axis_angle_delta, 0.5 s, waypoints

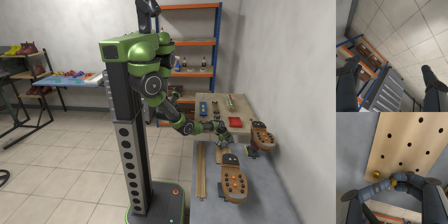R 522 186 776, 0 0 -100, -89 -46 0, 5, tips 0 -11 129, 12 11 131, -12 11 130. L 83 565 884, -2 48 -88, -70 -63 -33, 126, tips 0 75 145, 12 -74 147, -12 -74 147. Base. Camera 306 -954 1703, -16 86 -48, 99 16 -3

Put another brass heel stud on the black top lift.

right position: 0.1 0.0 -0.3; gripper: 0.8; thumb: 0.0 -0.3 0.0; index: 0.0 0.2 0.0; middle: 0.0 0.2 0.0
left position: 0.0 0.0 0.0
base: 0.0 0.0 0.0
